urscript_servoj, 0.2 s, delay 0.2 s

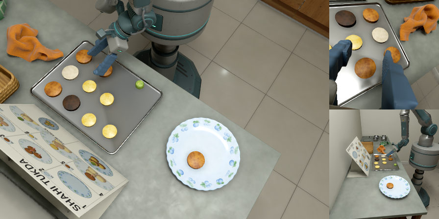R joints -19 44 146 -130 49 5, 429 -15 892, 52 -43 -74, -57 -82 8, 68. Torso joints 262. Camera 761 487 1745, -36 -19 -91, -63 77 8
servoj([-0.3298, 0.7716, 2.5495, -2.2612, 0.8479, 0.0841])
rq_move(62)
set_torso([0.262])

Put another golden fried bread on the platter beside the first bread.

servoj([-0.1497, 0.8387, 2.5140, -2.2270, 0.8642, 0.1187])
